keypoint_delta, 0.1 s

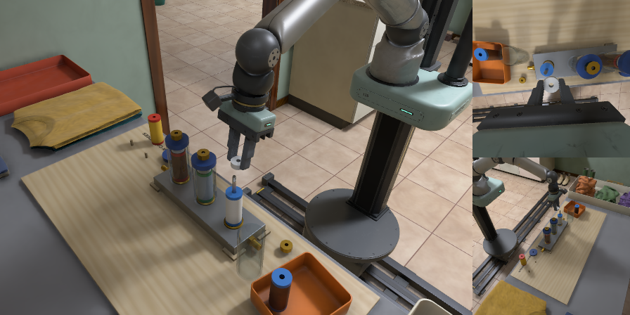R 12 479 592, -13 99 -11, -67 0 75, 29. Base. Camera 688, 1 63 78, 100 -1 0

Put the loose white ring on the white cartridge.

R493500482493499505505499492 B500500500
